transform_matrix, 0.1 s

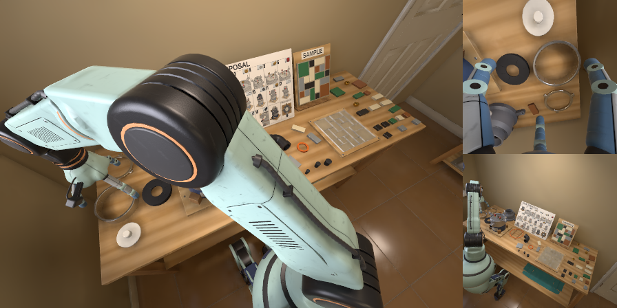R 387 416 142, -1 0 -100, 70 71 0, 142, tips 0 -83 146, 72 41 147, -71 41 146. Base. Camera 42 180 637, 50 -23 -83, -42 -91 0
matrix: -0.712 0.702 -0.008 0.387 0.702 0.712 0.002 0.416 0.007 -0.004 -1.000 0.142; gripper: 0.142; thumb: 0.000 -0.083 0.146; index: 0.072 0.041 0.147; middle: -0.071 0.041 0.146
base: 0.000 0.000 0.000

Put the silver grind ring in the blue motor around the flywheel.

matrix: -0.687 0.727 -0.004 0.393 0.727 0.687 0.010 0.451 0.010 0.004 -1.000 0.103; thumb: 0.000 -0.082 0.146; index: 0.071 0.041 0.147; middle: -0.071 0.041 0.147
